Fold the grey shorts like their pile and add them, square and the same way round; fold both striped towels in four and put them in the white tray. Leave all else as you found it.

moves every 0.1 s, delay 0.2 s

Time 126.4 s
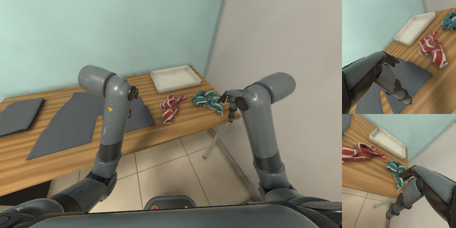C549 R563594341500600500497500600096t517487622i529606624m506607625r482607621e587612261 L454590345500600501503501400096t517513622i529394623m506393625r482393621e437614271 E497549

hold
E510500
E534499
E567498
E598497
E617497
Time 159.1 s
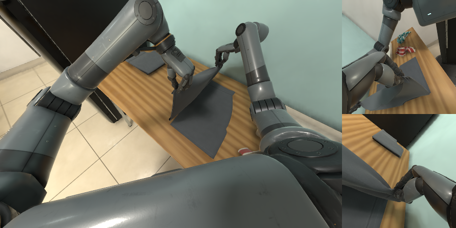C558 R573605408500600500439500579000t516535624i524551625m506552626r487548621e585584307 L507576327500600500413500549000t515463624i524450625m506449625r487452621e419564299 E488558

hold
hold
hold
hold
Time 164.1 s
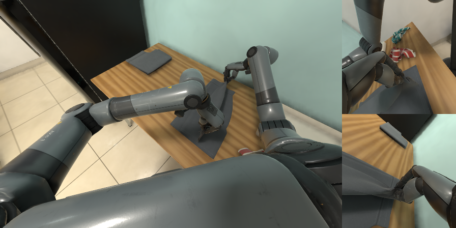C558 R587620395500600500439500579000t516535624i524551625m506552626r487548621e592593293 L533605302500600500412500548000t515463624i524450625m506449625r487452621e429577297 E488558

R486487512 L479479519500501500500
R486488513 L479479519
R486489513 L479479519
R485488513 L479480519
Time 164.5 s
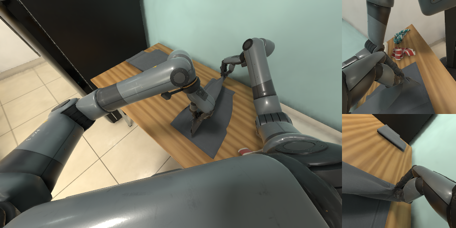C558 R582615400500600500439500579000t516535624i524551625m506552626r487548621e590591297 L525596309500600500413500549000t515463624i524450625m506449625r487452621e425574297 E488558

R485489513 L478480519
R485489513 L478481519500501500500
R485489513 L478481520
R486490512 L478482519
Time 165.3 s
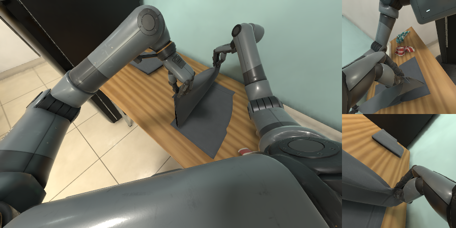C558 R569606412500600500439500579000t516535624i524551625m506552626r487548621e582583310 L506579327501600500414500550000t515463624i524450625m506449625r487452621e418564298 E488558

R498498502 L496497503
hold
hold
hold
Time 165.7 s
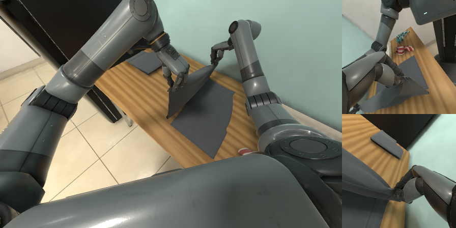C558 R567605414500600500439500579000t516535624i524551625m506552626r487548621e581582311 L503576330500600500414500551000t515463624i524450625m506449625r487452621e417563298 E488558

hold
hold
hold
hold
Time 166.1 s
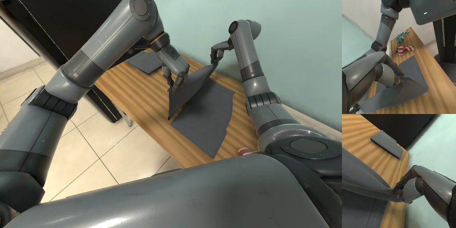C558 R567605414500600500439500579000t516535624i524551625m506552626r487548621e581582311 L503576330500600500414500551000t515463624i524450625m506449625r487452621e417563298 E488558

hold
hold
hold
hold
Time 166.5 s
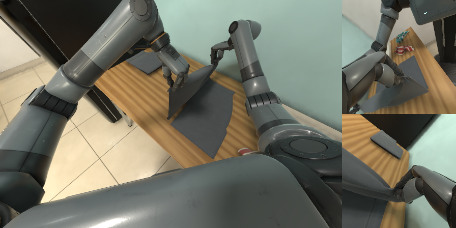C558 R567605414500600500439500579000t516535624i524551625m506552626r487548621e581582311 L503576330500600500414500551000t515463624i524450625m506449625r487452621e417563298 E488558

hold
hold
hold
hold
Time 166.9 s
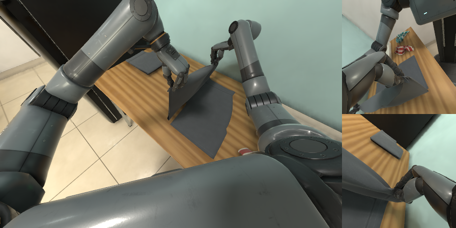C558 R567605414500600500439500579000t516535624i524551625m506552626r487548621e581582311 L503576330500600500414500551000t515463624i524450625m506449625r487452621e417563298 E488558

hold
R501500499 L501501498
R502501498 L503504497
R504503496 L505508495
R506504494 L507511492
R508506493 L509514490
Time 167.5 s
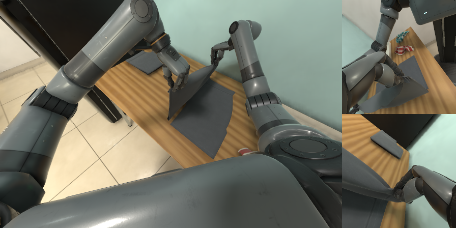C558 R568605413500600500439500579000t516535624i524551625m506552626r487548621e582582310 L504578329500600500414500551000t515463624i524450625m506449625r487452621e418564298 E488558

R509507492 L511516489
R510508491 L513519488
R510509490 L514520487
R510509490 L514520486
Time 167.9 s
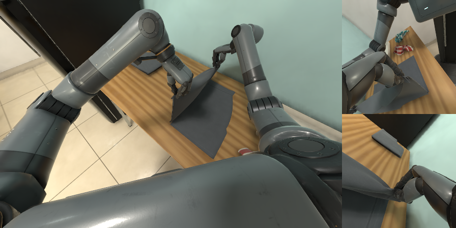C558 R571608410500600500439500579000t516535624i524551625m506552626r487548621e584585306 L508585325500600500414500551000t515463624i524450625m506449625r487452621e418568297 E488558

R510510491 L513520486
R510510491 L514520487e502507498
R510510491 L514520487
R510510491 L514520486
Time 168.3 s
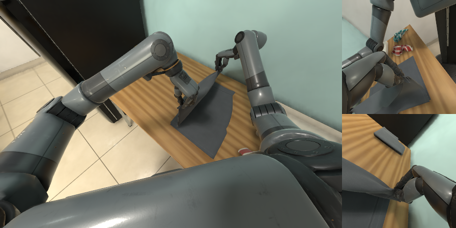C558 R575612406500600500439500579000t516535624i524551625m506552626r487548621e586588303 L513593320500600500414500551000t515463624i524450625m506449625r487452621e420572296 E488558

R510511491 L514520486
R509510491 L514519487
R509510491 L514520486
R509511491 L514520486
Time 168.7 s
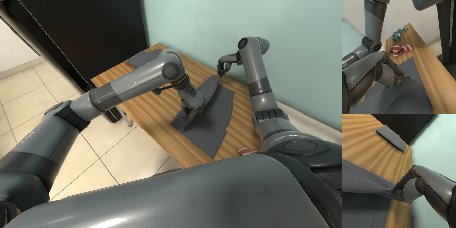C558 R580617402500600500439500579000t516535624i524551625m506552626r487548621e589591299 L519602314500600500414500551000t515463624i524450625m506449625r487452621e422575295 E488558

R510511491 L514519486
R510511491 L514519486
R509510491 L515520487
R509510492 L515520486
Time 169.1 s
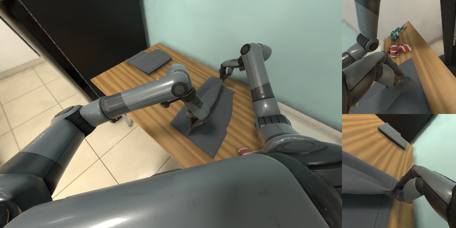C558 R584622398500600500439500579000t516535624i524551625m506552626r487548621e591593294 L526611308500600500414500551000t515463624i524450625m506449625r487452621e425580294 E488558

R509511492 L514519486
R509512491 L514519486
R509511491 L514519487
R508510492 L514518487
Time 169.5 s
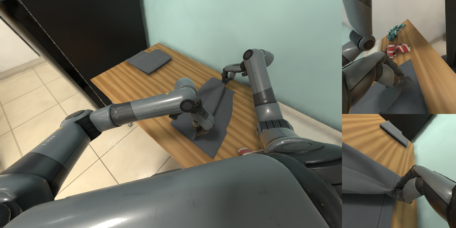C558 R588626394500600500439500579000t516535624i524551625m506552626r487548621e592595291 L532619302500600500414500551000t515463624i524450625m506449625r487452621e429584293 E488558

R508510493 L512516488
R507509494 L510514489
R505507495 L508512491
R503504497 L506508494
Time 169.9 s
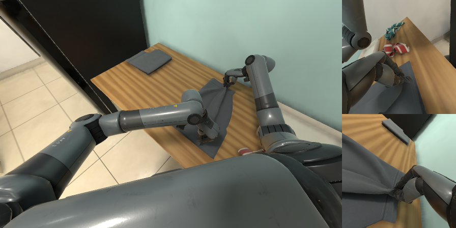C558 R592632391500600500439500579000t516535624i524551625m506552626r487548621e594597286 L539628296500600500414500551000t515463624i524450625m506449625r487452621e434588291 E488558

R502502498 L504505497
hold
L500500499
R500500500
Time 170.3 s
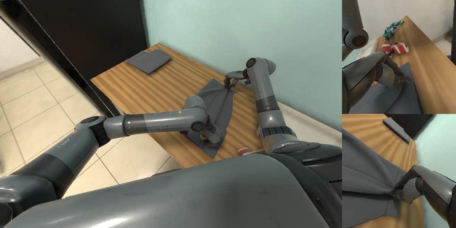C558 R594634389500600500439500579000t516535624i524551625m506552626r487548621e594597285 L542632294500600500414500551000t515463624i524450625m506449625r487452621e436589290 E488558

hold
hold
R501501499 L501501498
R502502498 L503503497
R504503496 L505505495
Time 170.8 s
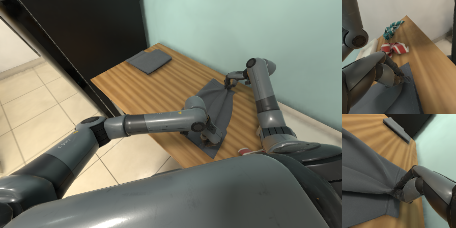C558 R594634389500600500439500579000t516535624i524551625m506552626r487548621e594597285 L541632294500600500414500551000t515463624i524450625m506449625r487452621e435589290 E488558

R504503496 L506506494
R504503496 L506506494
R504503496 L506506494
R504504496 L505506494
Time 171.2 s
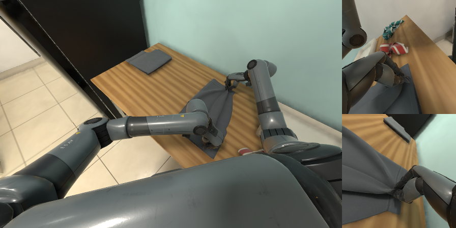C558 R595636388500600500439500579000t516535624i524551625m506552626r487548621e594598284 L544634291500600500414500551000t515463624i524450625m506449625r487452621e438590290 E488558

R504504496 L505506494
R504504496 L505505495
R503503497 L504504496
hold
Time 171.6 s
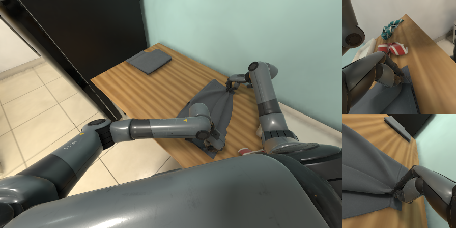C558 R597637386500600500439500579000t516535624i524551625m506552626r487548621e595598282 L546637289500600500414500551000t515463624i524450625m506449625r487452621e440591289 E488558

hold
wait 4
Rt506541479i498475487m500486492r500501500 L500501500t508459478i498524488m500513493r500499500
Rt504525490i499489495m500497496r499509501 Lt505476489i499510495m500502497r499491501
Rt501498499i501512500m500514499r498521502 Lt502503498i501488500m500484500r498479501
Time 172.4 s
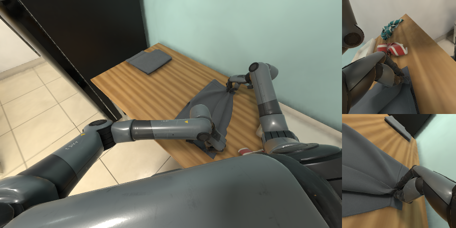C558 R598638386500600500439500579000t516535624i524551625m506552626r487548621e595598282 L547638288500600500414500551000t515463624i524450625m506449625r487452621e440591289 E488558

Rt501482500i502522500m500521500r498523501 Lt502519500i502475500m500480500r498475500
Rt501479500i502525499m500518499r499515499 Lt502523500i502475499m500482499r498483499
Rt501480500i502519499m500515499r499508498 Lt501521500i502481499m500485499r499490499
Rt500493499i501508499m500506499r499506499 Lt500508500i501494500m500492500r500495500
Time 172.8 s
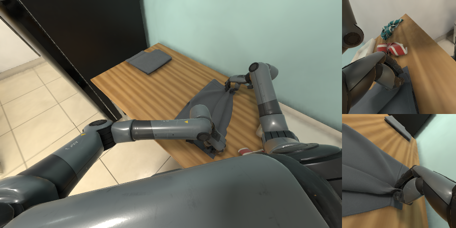C558 R598638386500600500439500579021t517528624i525564625m506567625r486568623e595598282 L547638288500600500414500551020t517470623i525435625m506434625r485431622e440592289 E488558

Rt500499500i500501500m500503500 Lm500496500
Rt499502500
Lt500499500i500501500
Rt500501500i500499500
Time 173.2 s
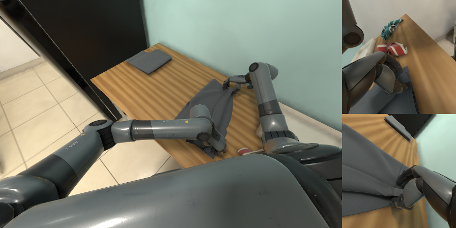C558 R598638386500600500439500579043t517517623i526576625m506576624r485576621e595598282 L547638288500600500414500551043t517483624i526424625m506424624r485424621e440592289 E488558

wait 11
R501501499 L501501499t500496500i500504500m500503500r500504500
R502501498 L502502499t500495500i500505500m500504501r500505500
R503501495 L504502498i500505500r500505500
R505501494 L505502496t500499500i500501500m500501500
R506501493 L507501495t500490498i500506499m500503499
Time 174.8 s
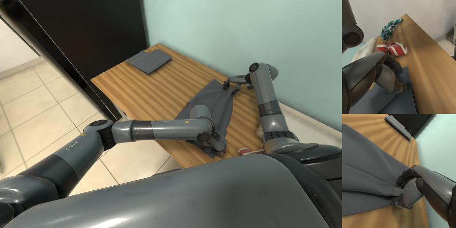C558 R598638385500600500439500579043t517517623i526576625m506576624r485576621e595599282 L547638288500600500414500551038t517480624i526427625m506426624r485427621e440592289 E488558

R507500492 L508500495t500499500i500501500m500503500
R507500492 L508500494t500493499i500505499m500503500r500504500
R507500492 L508499493t501484496i499510498m500506499r501506500
R507500492 L508500493t500502500i500499500m500500499r500500499
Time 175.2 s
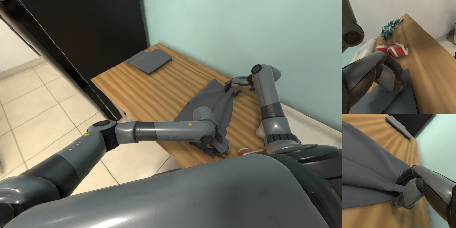C558 R600638382500600500439500579043t517517623i526576625m506576624r485576621e596599279 L550639286500600500414500551027t517474623i525432624m506429624r485429621e443592288 E488558

R507499492 L509500494m500499500r500497500
R507500491 L509500494
R507500492 L508499494
R507499492 L508499494e507497502
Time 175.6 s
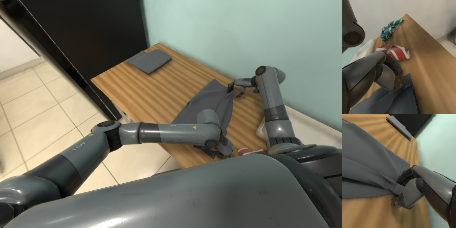C558 R604638378500600500439500579043t517517623i526576625m506577624r485576621e598599275 L554639283500600500414500551026t517474623i525432624m506431624r485431621e447592288 E488558

R506499492 L508499494e507493505
R506500493 L507499495e506492505
R506500493 L507499495e506492505
R504499494 L505499496e504492505
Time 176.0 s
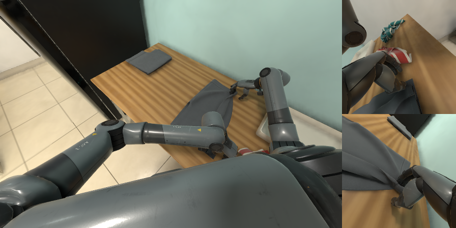C558 R606638375500600500439500579043t517517623i526576625m506577624r485576621e599600273 L558638281500600500414500551030t517477623i526431624m506430624r485430621e450591289 E488558

R502499497 L503499497e502493505
R501500499
L500500500
hold
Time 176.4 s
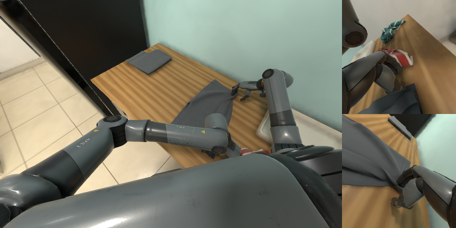C558 R608638373500600500439500579043t517517623i526576625m506577624r485576621e600600271 L560638279500600500414500551030t517477623i526431624m506430624r485430621e452587291 E488558

hold
hold
L500498500
Re496498501 L500495500e500494501
Re495494501 L500491500e500490500
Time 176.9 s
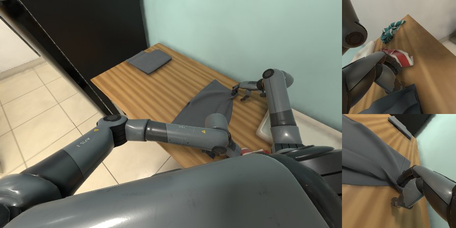C558 R608638373500600500439500579043t517517623i526576625m506577624r485576621e600600271 L560638279500600500414500551030t517477623i526431624m506430624r485430621e452587291 E488558

Re496490500 L499488500e500488500
R499501499e497488500 L500486500e500486500
Re497486500 L500484500e500483500
Re496485501 L500482500e500481500
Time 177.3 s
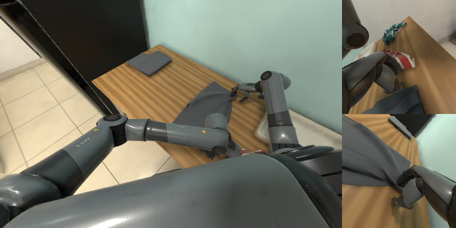C558 R609642373500600500439500579043t517517623i526576625m506577624r485576621e599601271 L560638279500600500414500551030t517477623i526431624m506430624r485430621e452588291 E488558

Re496484502 L500481500e500481500
Re496483502 L500480500e500480500
Re496483502 L500480499e500480500
Re496483502 L500481499e500481500
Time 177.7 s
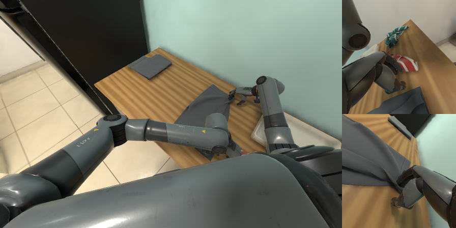C558 R608651373500600500439500579043t517517623i526576625m506577624r485576621e597603272 L560638279500600500414500551030t517477623i526431624m506430624r485430621e452588292 E488558

Re496484503 L500483500e500482500
Re496486503 L499485500e500485500
R500499500e497488502 L499487500e500487500
Re498491502 L500490500e500490500
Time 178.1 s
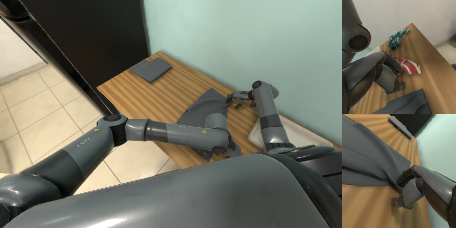C558 R608659373500600500439500579043t517517623i526576625m506577624r485576621e595604273 L560638279500600500414500551030t517477623i526431624m506430624r485430621e452588292 E488558

L500493500e500493500
L500496500
hold
hold
